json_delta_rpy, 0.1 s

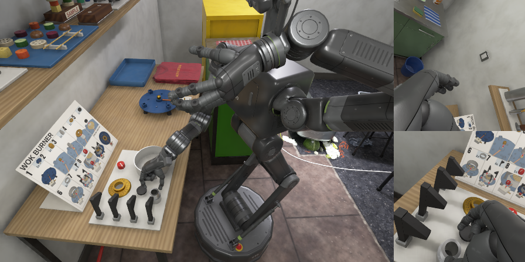R 468 23 102, 17 30 -94, 86 -51 -1, 30, tips 15 16 124, 15 78 126, 6 43 74, -10 40 66, -22 39 60. L 379 218 684, 68 -72 -16, -63 -68 37, 96, tips 15 12 123, 21 -106 124, 4 -106 125, -13 -107 122, -28 -104 102. Base. Camera 527 593 901, -30 -67 -68, -91 42 -1

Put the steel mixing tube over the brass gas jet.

{"right": {"position": {"x": -1.6, "y": 0.5, "z": -7.4}}}
